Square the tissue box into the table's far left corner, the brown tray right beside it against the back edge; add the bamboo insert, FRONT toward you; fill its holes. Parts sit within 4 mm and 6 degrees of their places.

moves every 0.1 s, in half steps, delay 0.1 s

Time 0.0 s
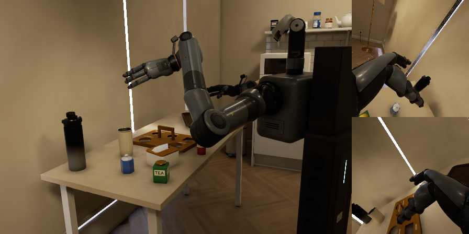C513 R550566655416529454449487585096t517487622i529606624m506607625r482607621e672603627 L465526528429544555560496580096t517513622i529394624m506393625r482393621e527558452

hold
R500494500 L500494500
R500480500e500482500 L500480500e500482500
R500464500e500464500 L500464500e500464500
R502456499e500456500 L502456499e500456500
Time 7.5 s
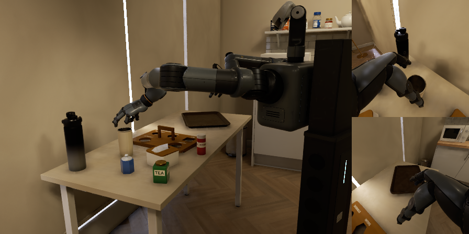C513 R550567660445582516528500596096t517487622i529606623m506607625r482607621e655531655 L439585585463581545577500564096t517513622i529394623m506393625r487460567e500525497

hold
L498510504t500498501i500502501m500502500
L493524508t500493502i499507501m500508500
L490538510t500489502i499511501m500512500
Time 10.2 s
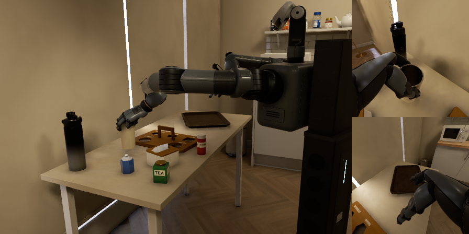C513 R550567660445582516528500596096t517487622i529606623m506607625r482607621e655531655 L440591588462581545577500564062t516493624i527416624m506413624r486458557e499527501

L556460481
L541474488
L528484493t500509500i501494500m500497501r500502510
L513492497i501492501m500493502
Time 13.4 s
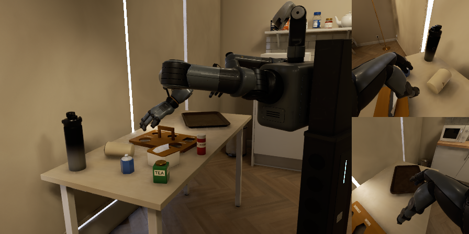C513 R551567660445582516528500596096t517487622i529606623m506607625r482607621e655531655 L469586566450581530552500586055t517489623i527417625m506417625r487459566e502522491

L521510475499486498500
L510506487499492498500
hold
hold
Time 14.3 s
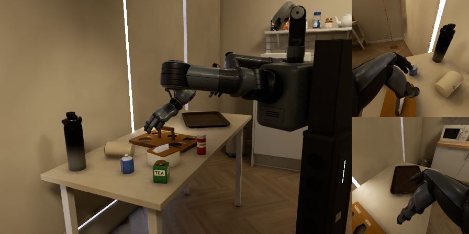C513 R550566661445582516528500596096t517487622i529606623m506607625r482607621e654531657 L472587562448582526544500590055t517489623i527417625m506417625r487459566e501523492

B552500502
B558500503
B558500503
L502498499 B555500503
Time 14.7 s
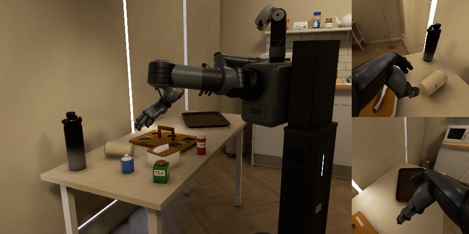C513 R535567678445582516527500596096t517487622i529606623m506607625r482607621e639531673 L457588579448582525544500590055t517489623i527417625m506417625r487459566e487523508

B549500502
B538500502
B524500501
B510500501
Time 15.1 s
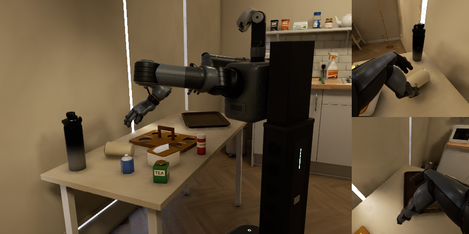C513 R520568694445582515527500596096t517487622i529606623m506607625r482607621e625531689 L443588594448582524543500590055t517489623i527417625m506417625r487459566e474523523

hold
hold
hold
hold
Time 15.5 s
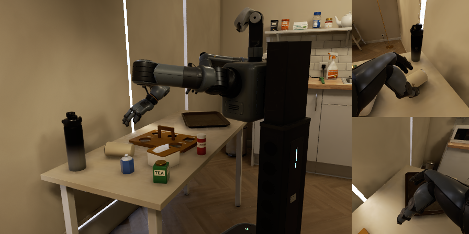C513 R519567695445582515526500596096t517487622i529606623m506607625r482607621e623531691 L442588595448582525543500590055t517489623i527417625m506417625r487459566e472523525

hold
hold
hold
hold
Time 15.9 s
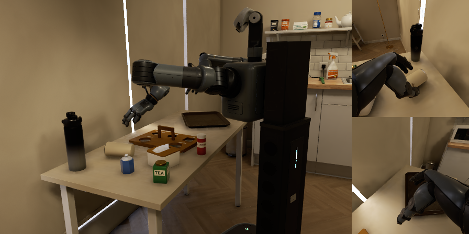C513 R518567695445582515526500596096t517487622i529606623m506607625r482607621e623531691 L442588595448582524543500590055t517489623i527417625m506417625r487459566e472523525

hold
L492504499498498494500t500503501i500498500m500498500
L485508497496496488500t500508501i501493500m500493500
L472514494495492481500t500513500i501487500m500487500
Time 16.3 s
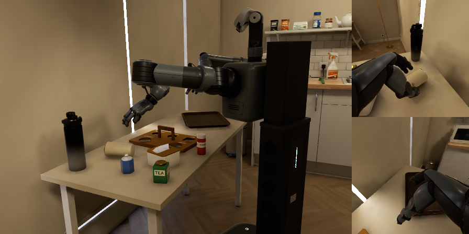C513 R518567695445582515527500596096t517487622i529606623m506607625r482607621e623531691 L441588595449583524542500591056t517490623i527417625m506417625r487459566e472523525

L460520491492490473500t500516500i501486500m500484500
L446528490488486463500t500517498i502484499m500483500
L434534488486484457500t500511498
L430536487484482454500
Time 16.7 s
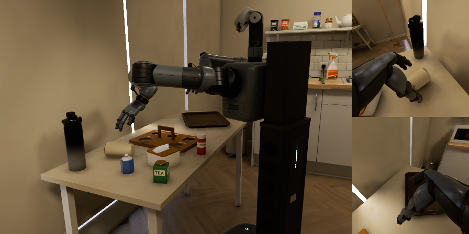C513 R518567695445582515527500596096t517487622i529606623m506607625r482607621e623531691 L433593593465593515535498594092t517508623i529399625m506399625r487459566e471525527

L433536487485484456500
L442532488487486462500
L452524487491488469500
L465516492494490479500
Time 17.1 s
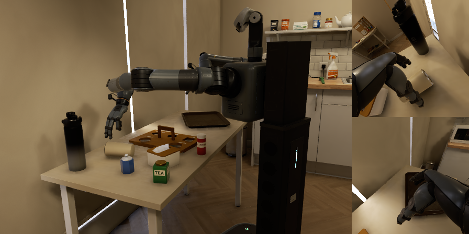C513 R518567695445582515527500596096t517487622i529606623m506607625r482607621e623531691 L421601590497600502522499597096t517513622i529394623m506393625r487459566e468531539

L478512495496494488500
L490506497498498494500
L496500498
hold
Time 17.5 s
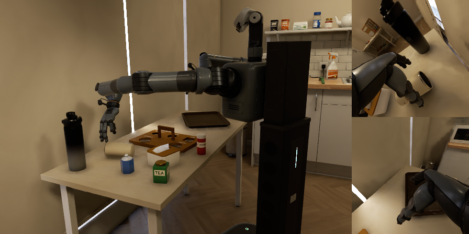C513 R518567695445582515527500596096t517487622i529606623m506607625r482607621e623531691 L416604588509600498517500598096t517513622i529394623m506393625r487459566e468535546

hold
hold
L501502502493500501500
L501504504487500503500
L502504509480500503500
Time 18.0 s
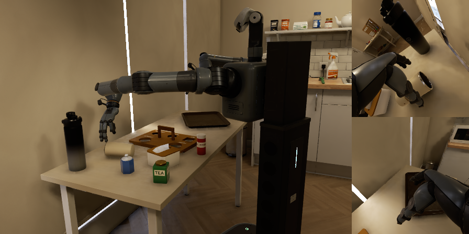C513 R518567695445582515526500596096t517487622i529606623m506607625r482607621e623531691 L416604588509600496517502598096t517513622i529394623m506393625r487459566e468535547

L503506510475500504500
L503508510474500506500
L502508509474500506500
L502510509473500504500e513506561
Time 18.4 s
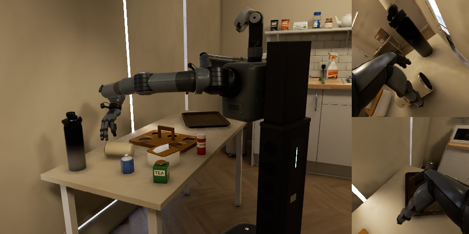C513 R518567695445582515527500596096t517487622i529606623m506607625r482607621e623531691 L416605590506598480517519597096t517513622i529394623m506393625r487459566e468537557

L503510510473500504500e516504572
L503508510473500504500e522506575
L502508509473500504500e527516573
L502510509474502506500e532522572
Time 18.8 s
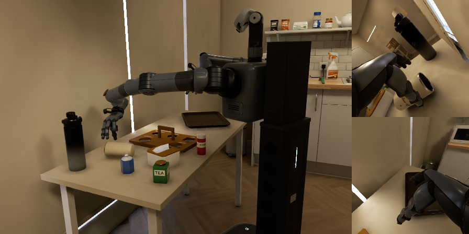C513 R518567695445582515527500596096t517487622i529606623m506607625r482607621e623531691 L416607591503592460516539591096t517513622i529394623m506393625r487459566e472539571

L503510507474502506500e538536570
L501506504478500505500e538542557
L501506502484500502500
L501510492486498501500
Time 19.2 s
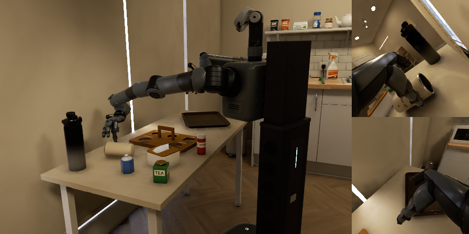C513 R518567695445582515527500596096t517487622i529606623m506607625r482607621e623531691 L417608592500583445515554583096t517513622i529394623m506393625r487459566e480546586

L502508493488498502500e533560522
L502502506493502503500e527550512
L500494516
hold
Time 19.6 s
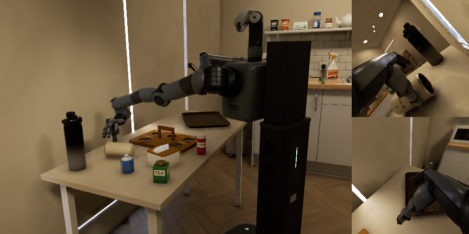C513 R518567695445582515526500596096t517487622i529606623m506607625r482607621e623531691 L417609591499578437513562577096t517513622i529394623m506393625r487459566e486556590

hold
hold
hold
hold
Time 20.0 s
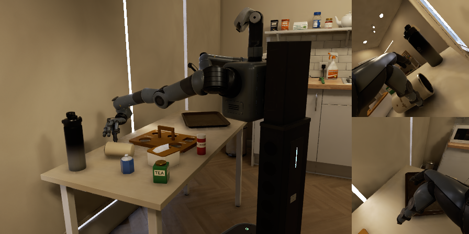C513 R518567695445582515526500596096t517487622i529606623m506607625r482607621e623531691 L417609593498578437514562577096t517513622i529394623m506393625r487459566e487558590

L498498497504500499500e481462495
L498496494510500497500e464424487
L499496493517500496500
L501496494525500496500
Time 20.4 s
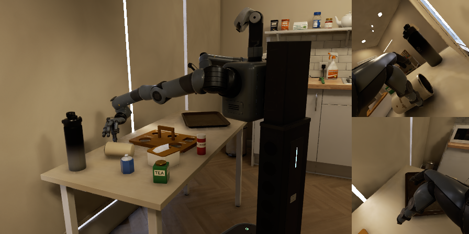C513 R518567695445582515527500596096t517487622i529606623m506607625r482607621e623531691 L417608592499580440514560579096t517513622i529394623m506393625r487459566e483550589

L499494493526500494500e465434459
L499494493526500494500
L498496491525498496500
L498496491525498496500
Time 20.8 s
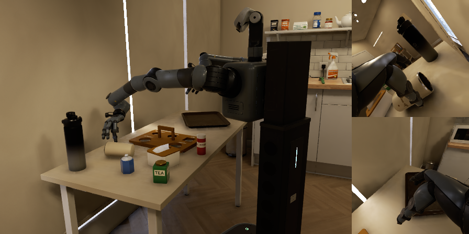C513 R518567695445582515526500596096t517487622i529606623m506607625r482607621e623531691 L416608591502589455517544588096t517513622i529394623m506393625r487459566e476535581

L498496491526500494500
L498496491526500494500
L500496490526498494500
L500496490525498496500
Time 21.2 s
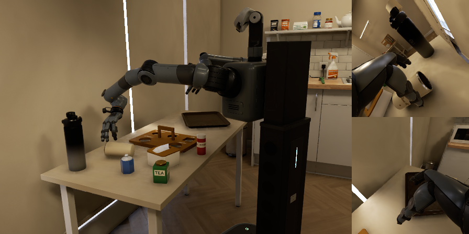C513 R518567695445582515526500596096t517487622i529606623m506607625r482607621e623531691 L416608590505596473517526595096t517513622i529394623m506393625r487459566e472526571

L498498491523500494500
L497498490523500494500
L498498491520500497500
L501498494515500496500
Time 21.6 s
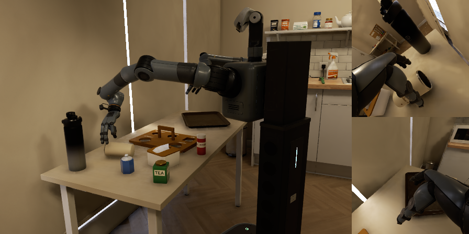C513 R518567695445582515526500596096t517487622i529606623m506607625r482607621e623531691 L416608588509599491517507598096t517513622i529394623m506393625r487459566e470521561

L500498497
L499500498503500500500
hold
hold
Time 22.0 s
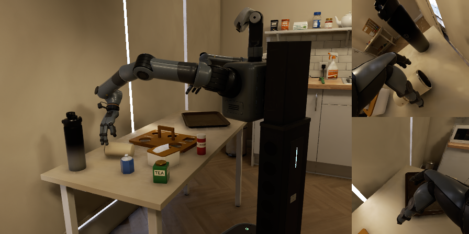C513 R518567695445582515526500596096t517487622i529606623m506607625r482607621e623531691 L416607588510599498517500598096t517513622i529394623m506393625r487459566e470520556

hold
hold
L502514499t500497501i499507502m500503500
L503530500t500492502i499513502m500508500
L503546500t500489502i499515501m500511500
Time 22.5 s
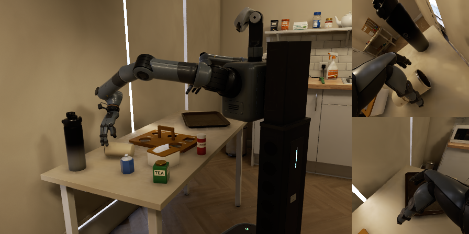C513 R518567695445582515527500596096t517487622i529606623m506607625r482607621e623531691 L416610588510599498517500598096t517512622i529398625m506395625r487459566e470520556

L503554500t500490501i499511500m500511500
L504550499t500489500i499509500m500511500
L504536499t500490500i500498500m500512500
L502518499t500499500i500498500m500502500
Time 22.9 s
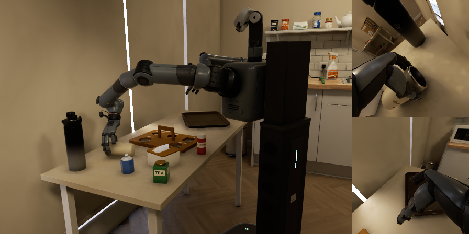C513 R518567695445582515526500596096t517487622i529606623m506607625r482607621e623531691 L417620588510599498518500598070t517498624i527413625m506409625r487459566e469526559

Lt500493501i500503500m500500499r500501500
Lt501482501i499511500m500504499r500500498
Lt501474499i499513499m500509499r500500497
hold
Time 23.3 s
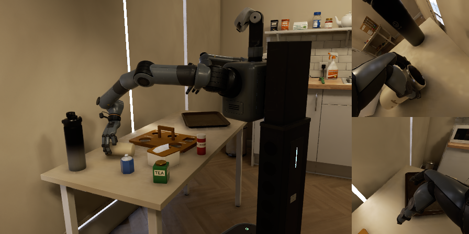C513 R519567695445582515527500596096t517487622i529606623m506607625r482607621e623531691 L417621588510599498518500598066t517496624i527414625m506414624r487459564e469527559

L500506497t501473498i499514499m500509499r500500497
Lm500510499
Lr500500497
hold
Lr500499497
hold
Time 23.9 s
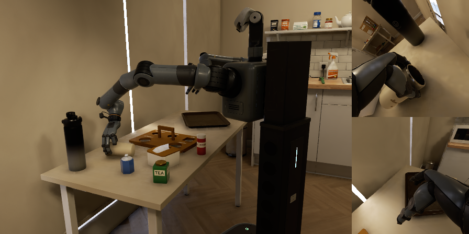C513 R519567695445582515527500596096t517487622i529606623m506607625r482607621e623531691 L417621588510599499517499598064t516495624i527414625m506414624r487459559e469527559

hold
L502490506501500504500
L504476517502502512500
L506456533503504520500
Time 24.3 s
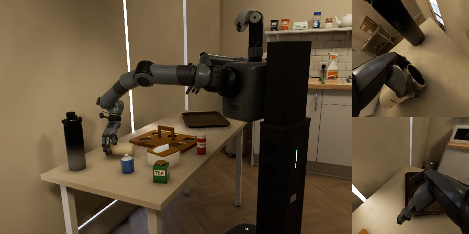C513 R518567695445582515527500596096t517487622i529606623m506607625r482607621e623531691 L417620588509600499517499598064t516495624i527414625m506414624r487458557e469526559

L512442544504506527500t504474498r500499499
L515432554506506533500e507458489
L518430557509506537500
L521436558510506538500
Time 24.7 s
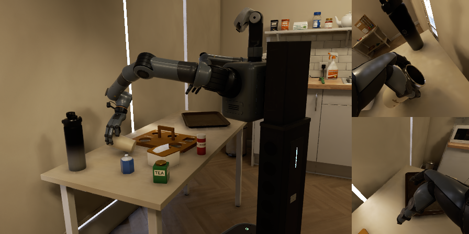C513 R518567695445582515526500596096t517487622i529606623m506607625r482607621e623531691 L418609598489599503521500598064t516495624i527414625m506414625r486457556e470518557

L523444558510506538500
L526452558508506539500
L528456557510506538500
L529460556511506540500
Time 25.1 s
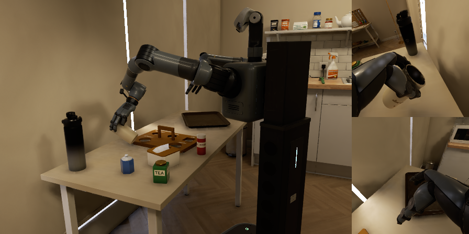C513 R518567695445582515527500596096t517487622i529606623m506607625r482607621e623531691 L422597611461591511526500597064t517495624i527414625m506414625r486457556e473510560

L530464553513506538500
L531470552512506537500
L531472552512506537500
L531476552513506538500
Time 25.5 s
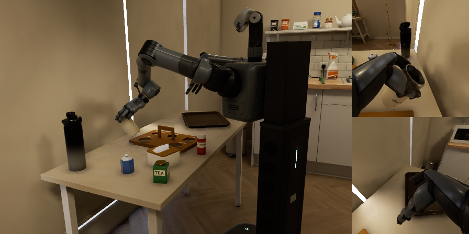C513 R518567695445582515527500596096t517487622i529606623m506607625r482607621e623531691 L427588623437575521531500595064t517495624i527414625m506414625r486457556e476506567

L533480551513506538500
L533484548514506537500
L532488546514506537500e529508562
L532492543514506537500
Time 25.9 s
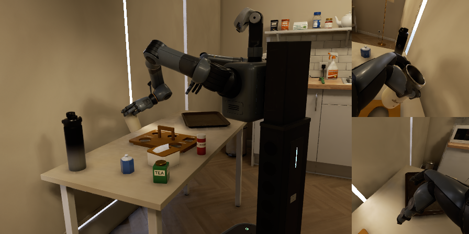C513 R518567695445582515527500596096t517487622i529606623m506607625r482607621e623531691 L434583635420551531536500593064t517495624i527414625m506414625r486457556e480506579

L531492545516508536500
L527496540515506534500
L523500535514504530500
L518500526510504522500
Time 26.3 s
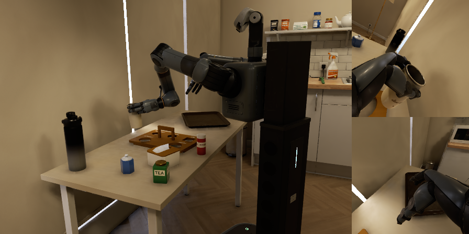C513 R518567695445582515527500596096t517487622i529606623m506607625r482607621e623531691 L440580645411524539540501592064t517495624i527414625m506414625r486457556e487510591

L511500517507504515500
L505500506503502507500
L501500502
hold
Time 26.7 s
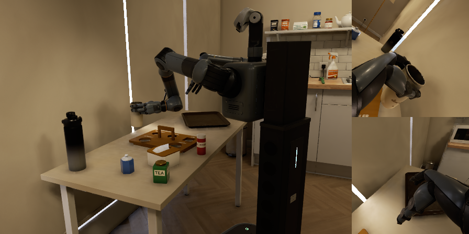C513 R518567695445582515527500596096t517487622i529606623m506607625r482607621e623531691 L442580649410511542542501591064t517495624i527414625m506414625r486457556e490514597

hold
hold
R509510493 L499502511500502500500
R520524484 L497504528500504500500
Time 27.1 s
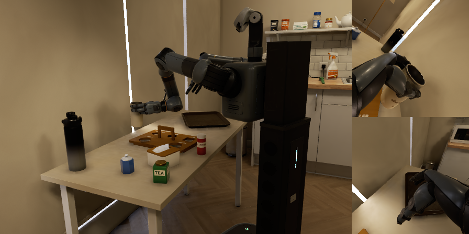C513 R518567695445582515527500596096t517487622i529606623m506607625r482607621e623531691 L442580650410511542542501591064t517495624i527414625m506414625r486457556e490514597

R534544473 L496510549499508498500
R548558464 L491514569498510497500
R554564459 L489518588496514495500
R551562462 L488526597496516495500
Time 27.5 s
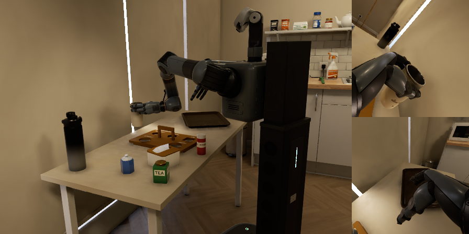C513 R527577689444582515526500596096t517487622i529606623m506607625r482607621e628534691 L440583662413513547548501588064t517495624i527414625m506414625r486457556e493519601

R539548469 L491538582496512495500
R525532480 L494548556496510498500
R511516488 L495546529
R503504495 L497534510
